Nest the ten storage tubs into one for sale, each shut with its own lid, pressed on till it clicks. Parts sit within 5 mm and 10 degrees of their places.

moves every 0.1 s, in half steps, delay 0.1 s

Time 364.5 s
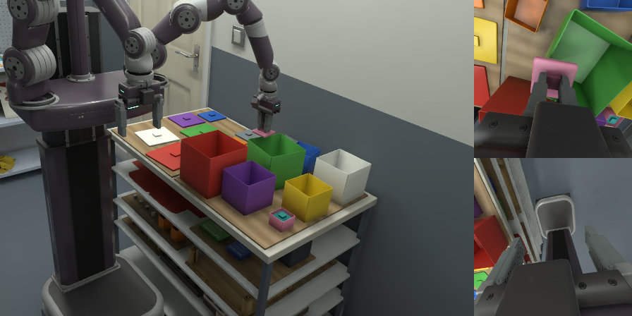C528 R448626509499600500426499432094e398521524 L540665619503600505574501433020e501548609

B537500500
B526500500
L494496506498500499500 B514500500
hold
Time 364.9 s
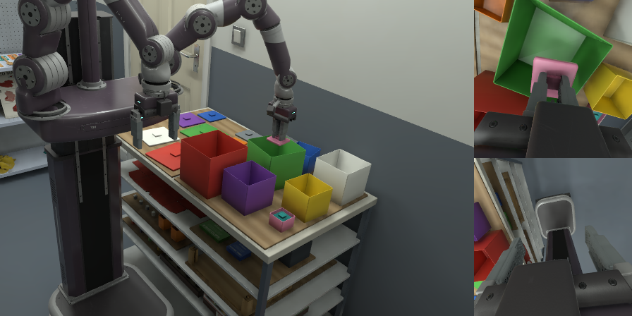C528 R460626496499600500426499432094e410521511 L552665606503600505574501433020e513548596

hold
hold
hold
hold
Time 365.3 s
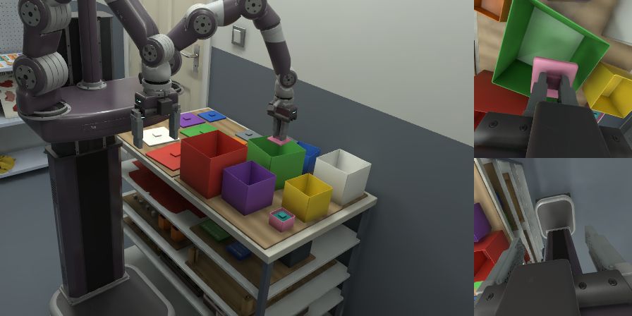C528 R459625497499600500426499432094e410521511 L551664607503600504574500433020e513548596

hold
hold
hold
L497498483
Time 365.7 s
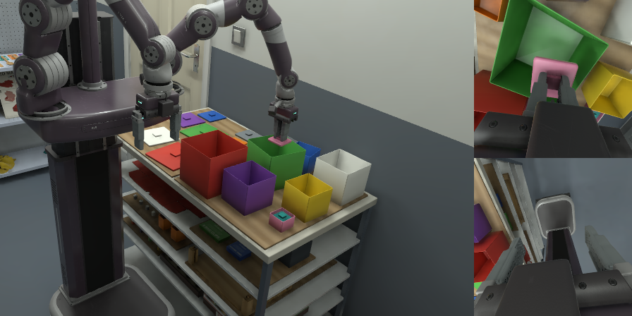C528 R459626496499600500426499432094e410521511 L552665606503600504574501433020e513548596

L497498462500502500500
L496498435500504500500
L497498416500504500500
L495500403498504499500
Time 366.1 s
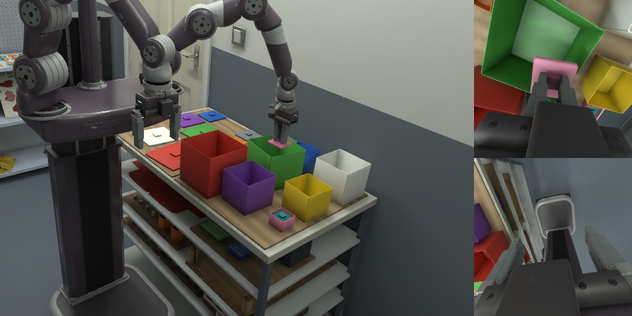C528 R459625496499600500426499432094e410521511 L552665598503600504573501432020e513548591

L494502395497506501500
L493502392497506501500
L493504392498506499500
L495512393498506499500
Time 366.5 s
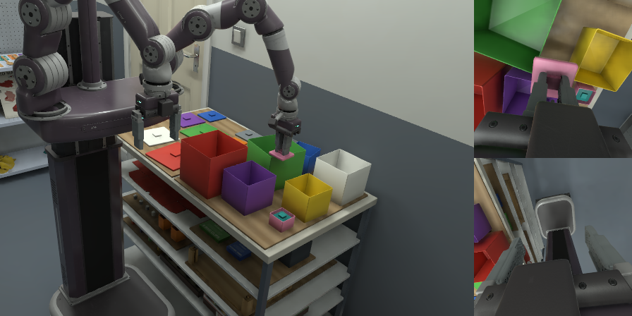C528 R459625496499600500426499432094e410521511 L552665576503600504571501429020e513548577

L496522396
L497544408497504501500
L497562426
L496570452498502499500
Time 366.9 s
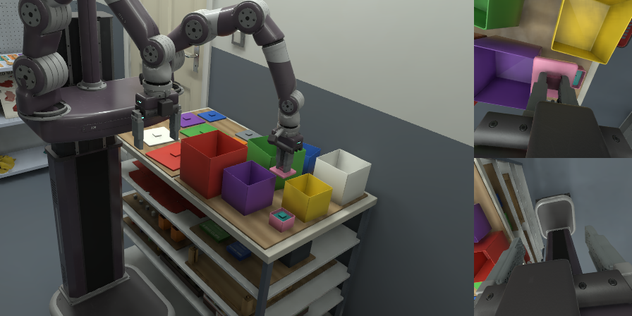C528 R459625496499600500426499432094e410521511 L552673553503600504568501426020e515558560

L496566473498502499500
L496552488
L499534494
L498516499
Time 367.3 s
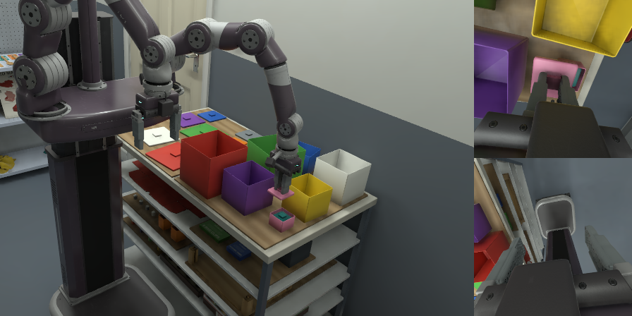C528 R459625496499600500426499432094e410521511 L552685547503600504567501426020e518566557

hold
hold
hold
L500498486
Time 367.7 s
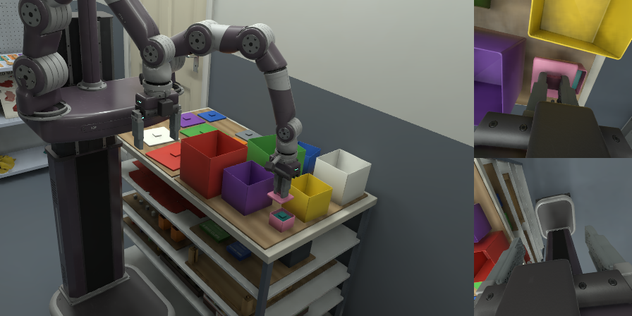C528 R459625496499600500426499432094e410521511 L552687547503600503567500426020e518568557

L504500469
L506506458
L507514454
L503524466
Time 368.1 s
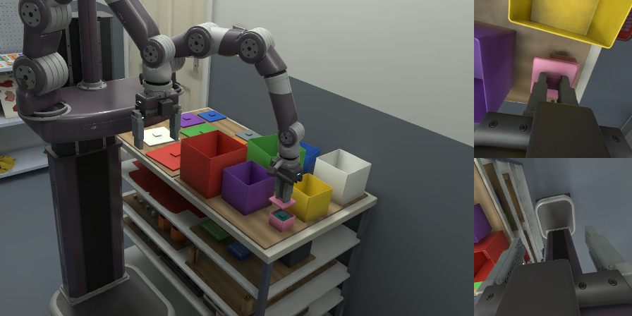C528 R459625496499600500426499432094e410521511 L554689539503600504567501426020e518572552

L502530482
L499528494
L498520499
L497514501
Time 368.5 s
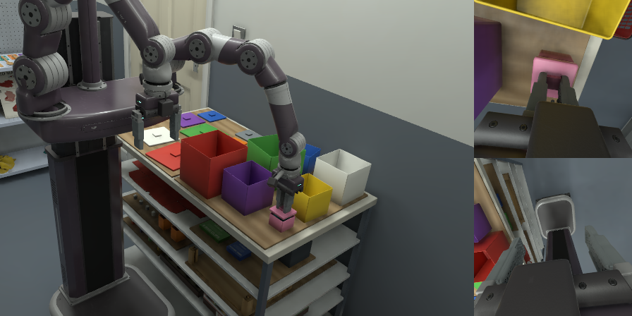C528 R459625496499600500426499432094e410521511 L554695537503600504567501426020e518577550

L497510501
L497510501
L497508501
L498504499
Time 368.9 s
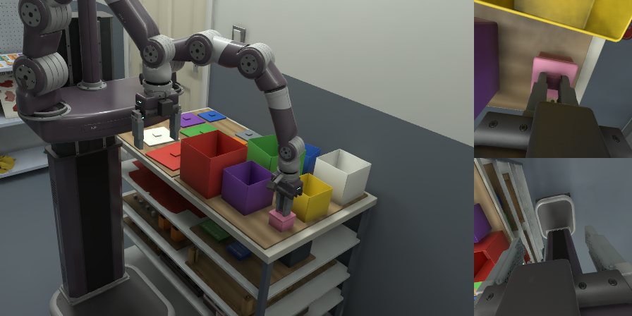C528 R459625496499600500426499432094e410521511 L554698537503600503567500426020e519580550

hold
L497500501
hold
L497502501
L497508501
L497516501
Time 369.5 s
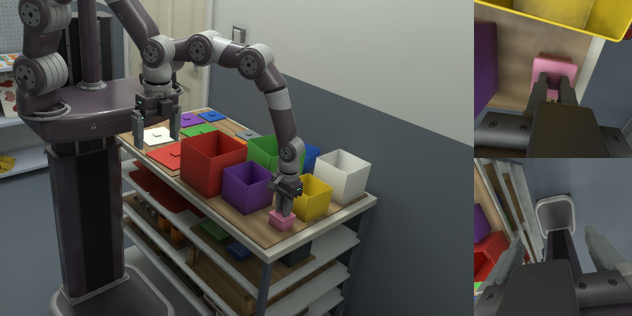C528 R459625496499600500426499432094e410521511 L554698536504600503567500426020e519581550

L497522501
L497528501
L497528501
hold
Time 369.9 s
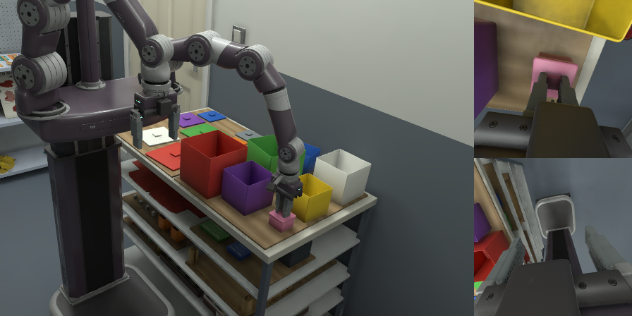C528 R458625496499600500426499432094e410521511 L554698537504600504567500426020e519582550

hold
L497510501
L497488501
L497452501
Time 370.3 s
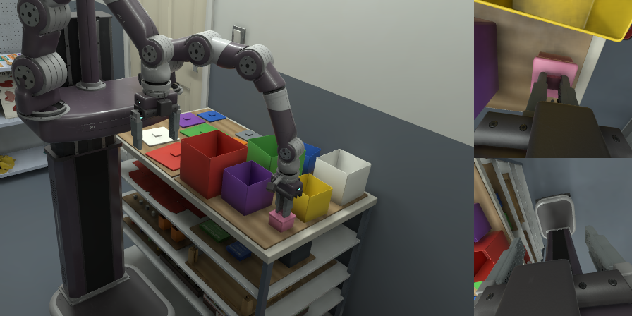C528 R459626496499600500426499432094e410522511 L554698536504600503567500426020e519581550

L497414501
L492392504
L493386507
L495390518
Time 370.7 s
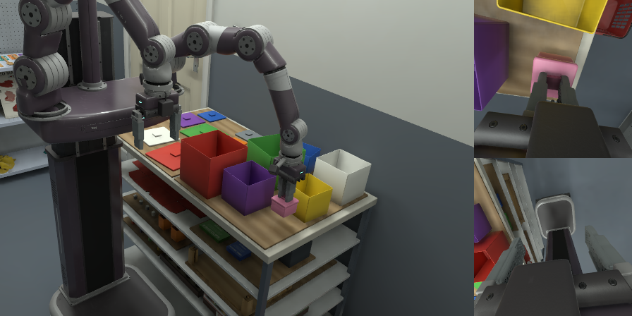C528 R459625496499600500426499432094e410521511 L554681537504600503567499426020e516568551

L495398535
L491412559502502501500
L488426579502504501500
L484450595502504501500
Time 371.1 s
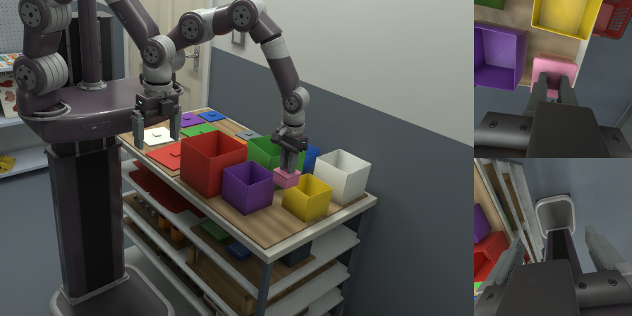C528 R459625496499600500426499432094e410521511 L553659548504600503566499425020e509547562

L484470605502504501500
L485484608502504501500
L486490611502504501500
L484494613502504501500
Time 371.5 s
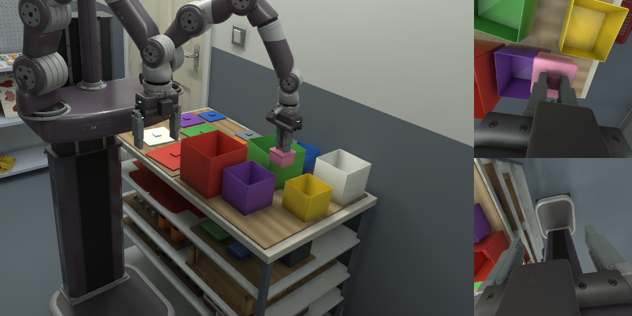C528 R459625496499600500426499432094e410521511 L550655571504600503563500423020e507541575

L484496613502504501500
L483494611501504498500
L484494610501504498500
L483494611503504499500
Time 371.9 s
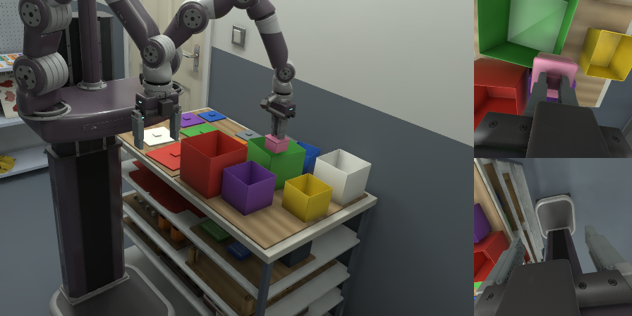C528 R459625496499600500426499432094e410521511 L547655594504600502561499421020e505539589

L484494613502506501500
L486494611
L484494610503504499500
L483494611503504499500
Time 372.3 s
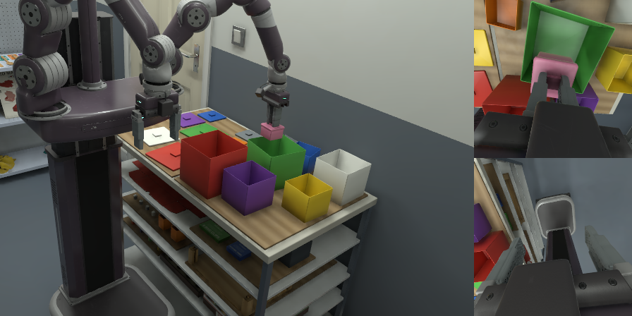C528 R459625496499600500426499432094e410521511 L544654615504600502559499419020e504539600

L483498611503504499500
L485512608502504501500
L487528602502504501500
L487550588503504499500
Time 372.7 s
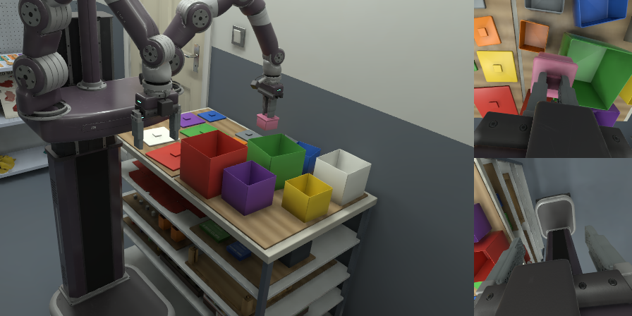C528 R459625496499600500426499432094e410521511 L541656638504600502556499417020e502542613

L489568570
L491576545
L496572524501502498500
L498554511
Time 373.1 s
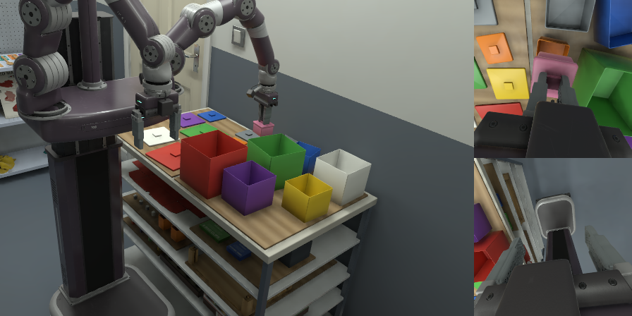C528 R459625496499600500426499432094e410521511 L539671651504600502555499416020e504554624

L498534503
L497516501
hold
hold
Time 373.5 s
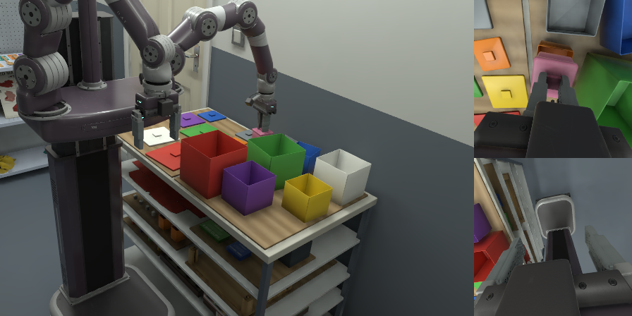C528 R459625496499600500426499432094e410521511 L539678652505600502554499416020e506561627

hold
L497512498
L497526498
L498530499502500501500
L498526499
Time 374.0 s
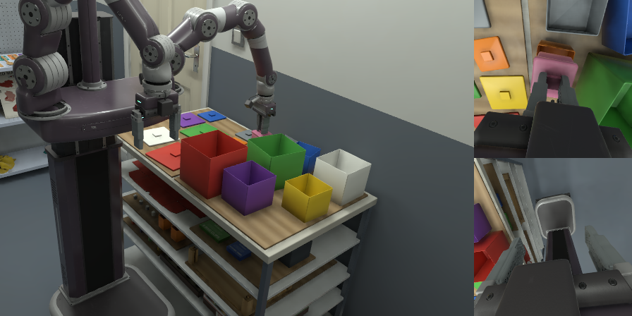C528 R459625496499600500426499432094e410521511 L539681651505600502554499416020e507564627

L498524499500500500500
L498526499
L498528499
L498530499
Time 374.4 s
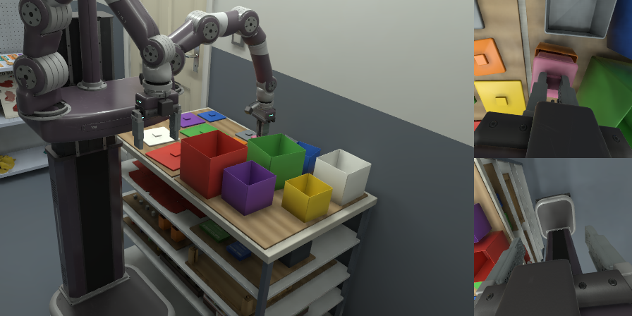C528 R459625496499600500426499432094e410521511 L539687651504600502554500416020e509569628

L498528499
L497524501
L497520501
L498516499
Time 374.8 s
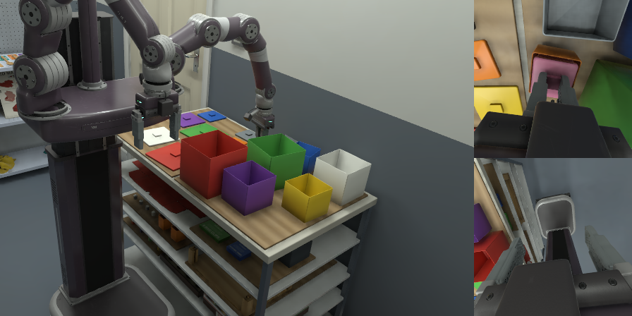C528 R459625496499600500426499432094e410521511 L539693651504600502554500416020e510575629

L498514499
L498510499
L498504499
hold
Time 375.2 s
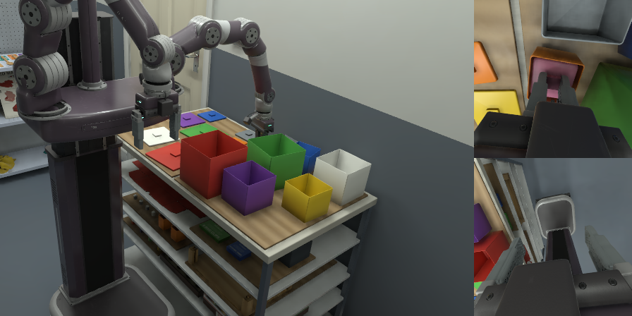C528 R459625496499600500426499432094e410521511 L539697651504600502554500416020e511578630

hold
L496498499500500500511
hold
L498498499
